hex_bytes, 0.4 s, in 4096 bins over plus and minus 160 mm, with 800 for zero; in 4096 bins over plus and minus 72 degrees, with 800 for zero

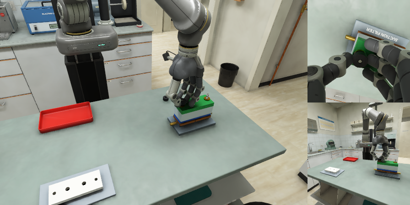R 109 412 568, 0 100 0, 77 0 64, 22, tips 0 -22 176, 30 18 177, 0 24 178, -30 19 178. Base. Camera 545, 1 60 80, 100 -2 0

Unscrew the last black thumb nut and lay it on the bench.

7EA80C7F27FA7FE366F318007E980380080F7FD80081780A80080E7FF800800800
